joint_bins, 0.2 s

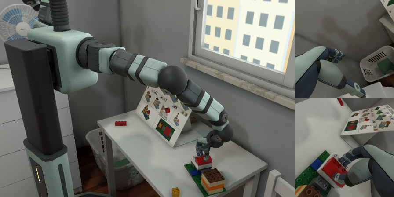R joints 84 88 47 71 25 -49 -150, 296 -530 97, 0 2 -100, 51 86 2, 27, tips 13 20 104, 20 59 105, 5 59 105, -8 34 56. L joints 157 -10 -96 140 -73 -27 -46, 277 387 467, 0 0 -100, -100 0 0, 81, tips 13 10 103, 18 -89 104, 3 -90 105, -11 -90 102. Torso joints 800. Base. Camera -512 -960 792, 67 60 -43, 67 -75 -1

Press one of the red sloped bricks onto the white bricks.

125 126 126 126 121 127 132 86 128 128 128 128 128 128 128 128 128 128 128 128 128 128 128 128 128 128 128 255 128 128 128 128 128 128 128 128 128 128 128 128 128 128 128 128
